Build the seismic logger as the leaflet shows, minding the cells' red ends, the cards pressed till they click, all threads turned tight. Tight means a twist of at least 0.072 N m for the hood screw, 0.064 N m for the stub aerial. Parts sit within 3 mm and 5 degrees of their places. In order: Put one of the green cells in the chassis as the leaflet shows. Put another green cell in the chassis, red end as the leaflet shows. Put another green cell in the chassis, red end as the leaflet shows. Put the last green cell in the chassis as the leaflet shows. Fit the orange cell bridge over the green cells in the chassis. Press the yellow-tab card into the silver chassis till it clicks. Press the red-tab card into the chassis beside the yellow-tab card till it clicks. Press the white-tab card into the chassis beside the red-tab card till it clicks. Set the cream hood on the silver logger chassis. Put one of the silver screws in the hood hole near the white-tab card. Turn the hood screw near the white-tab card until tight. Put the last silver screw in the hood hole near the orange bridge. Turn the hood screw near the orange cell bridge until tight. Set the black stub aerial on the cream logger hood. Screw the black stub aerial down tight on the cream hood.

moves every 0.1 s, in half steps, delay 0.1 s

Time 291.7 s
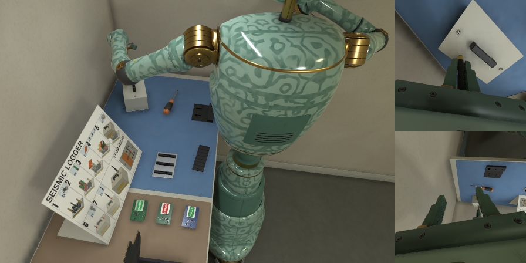C548 R596665542452585521503526403058e685643504 L423729532499600498564499423013e447665465

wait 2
L500502500
L500504500
L500506500
L500508500
L501500498
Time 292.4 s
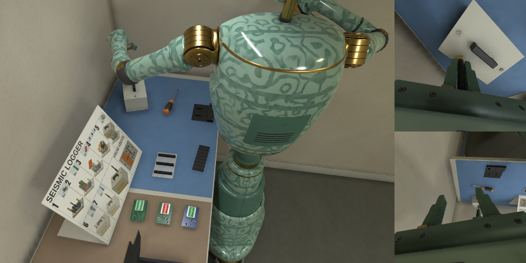C548 R596665542452585521503526403058e685643504 L423729532499600498564499423013e448665466

hold
L498500499
hold
hold
hold
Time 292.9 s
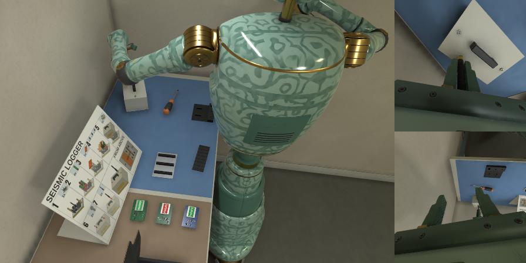C548 R596665542452585521503526403058e685643504 L423729532500600498564499423013e447665465

hold
L500502500
L500504500500518500500
L501506498500554500500
L501506498500582500500
L500504500498590499500
L500500500498592499500
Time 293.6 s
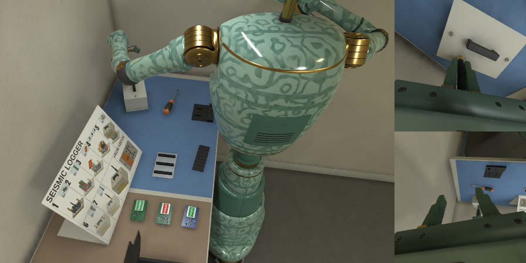C548 R596665542452585521503526403058e685643504 L423730532499600498533499406013e447665465

L500500500500592500500
L500502500500574500500
L500504500500538500500
L500506500
hold
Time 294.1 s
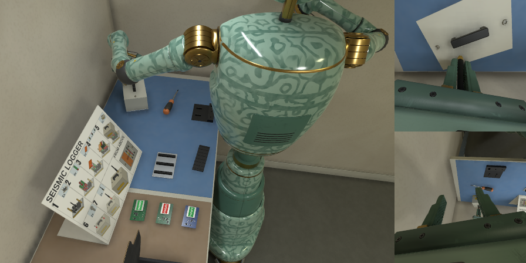C548 R596665542452585521503526403058e685643504 L423730532499600498466498406013e447664466

hold
L500506500500542500500
L500506500500584500500
L500506500500600500500
L500506500498602499500
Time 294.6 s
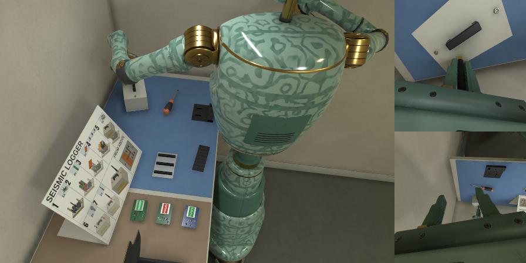C548 R596665542452585521503526403058e685643504 L423730532499600498438498422013e447664466

L501506498498602499500
L501506498500602500500
L498506499500600500500
L498506499498602499500
L498506499500602500500
